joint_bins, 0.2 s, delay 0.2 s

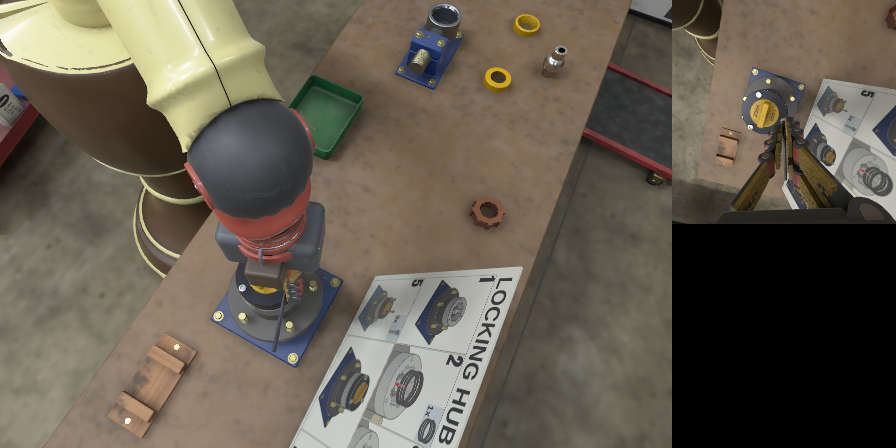R joints 36 17 29 84 -1 49 42, 522 -357 192, 0 -1 -100, 98 21 0, 4. Torso joints 259. Camera 629 -487 726, -13 38 -91, 94 35 1

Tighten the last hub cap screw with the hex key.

127 129 128 127 127 129 47 0 128
